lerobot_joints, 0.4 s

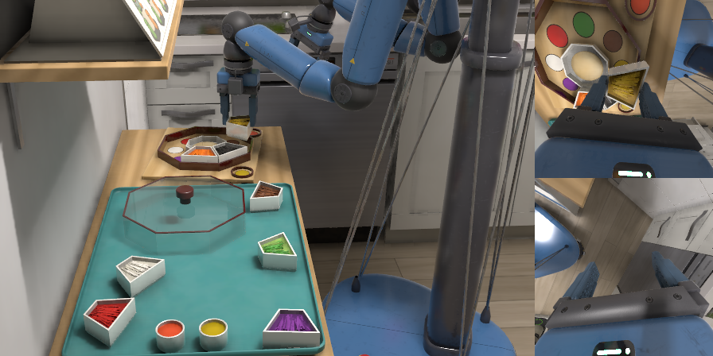R joints 12 -22 136 0 -93 108, 359 -275 916, 35 -8 -93, 81 -48 34, 94. L joints -22 7 104 0 -111 117, 439 69 880, 0 0 -100, -100 -8 0, 56. Torso joints 717. Base. Camera -9 1533 1479, 22 -87 -44, -97 -25 0
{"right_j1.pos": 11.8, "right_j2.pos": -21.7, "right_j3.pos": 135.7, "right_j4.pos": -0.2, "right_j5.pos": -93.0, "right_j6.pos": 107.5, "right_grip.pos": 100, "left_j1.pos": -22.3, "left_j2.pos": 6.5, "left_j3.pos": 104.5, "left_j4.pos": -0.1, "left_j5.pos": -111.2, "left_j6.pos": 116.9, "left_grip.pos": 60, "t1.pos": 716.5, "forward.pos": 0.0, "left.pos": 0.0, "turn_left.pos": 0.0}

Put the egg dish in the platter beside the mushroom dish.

{"right_j1.pos": 11.8, "right_j2.pos": -21.7, "right_j3.pos": 135.7, "right_j4.pos": -0.2, "right_j5.pos": -93.0, "right_j6.pos": 107.5, "right_grip.pos": 100, "left_j1.pos": -22.6, "left_j2.pos": 6.9, "left_j3.pos": 102.7, "left_j4.pos": 0.2, "left_j5.pos": -109.5, "left_j6.pos": 123.1, "left_grip.pos": 51, "t1.pos": 716.5, "forward.pos": 0.0, "left.pos": 0.0, "turn_left.pos": 0.0}
